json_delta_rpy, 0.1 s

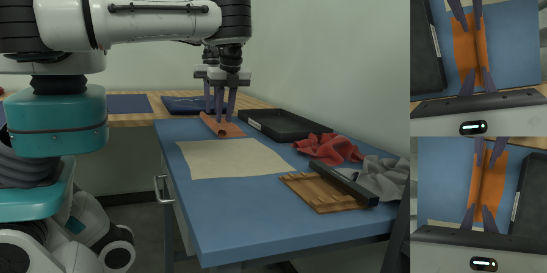R 495 92 869, 1 20 -98, 100 -5 0, 23. L 502 221 869, -1 -21 -98, -100 5 0, 22. Base. Camera 163 -715 1087, 30 90 -31, 95 -31 3

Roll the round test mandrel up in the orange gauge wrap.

{"right": {"position": {"x": -7.6, "y": 0.9, "z": -0.1}}, "left": {"position": {"x": -8.2, "y": 0.7, "z": 0.2}}}
